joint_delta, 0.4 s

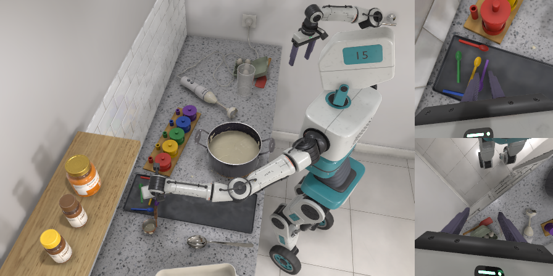R joints 147 45 -111 105 129 -100 75, 372 -215 1194, 7 -2 -100, 32 95 0, 85. L joints 62 72 -44 41 91 -87 112, 469 668 931, 32 -20 -93, -54 -84 0, 27. Torso joints 365. Base. Camera -235 1132 2320, 42 -47 -77, -75 -66 -1

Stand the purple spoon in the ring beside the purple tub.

L486510503518511504508500 B500500500
